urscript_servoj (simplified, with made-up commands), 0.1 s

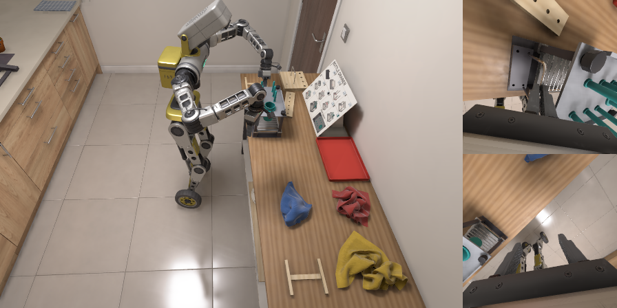R joints 105 68 -85 97 -82 108 49, 420 -370 283, 0 0 -100, -32 -95 0, 72. L joints 91 51 -97 105 100 -61 -119, 451 132 139, 7 -41 -91, 16 -89 42, 5. Torso joints 470. Base. Camera 443 -1363 1238, -8 65 -76, 99 15 3
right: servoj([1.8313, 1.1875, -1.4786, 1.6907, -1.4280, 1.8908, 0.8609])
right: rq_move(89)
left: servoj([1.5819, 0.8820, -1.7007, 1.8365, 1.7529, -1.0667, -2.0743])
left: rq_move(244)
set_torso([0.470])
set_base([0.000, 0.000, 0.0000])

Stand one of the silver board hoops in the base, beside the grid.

left: servoj([1.5690, 0.8757, -1.7015, 1.8228, 1.7508, -1.0581, -2.0836])
left: rq_move(254)
set_base([0.000, 0.000, 0.0001])
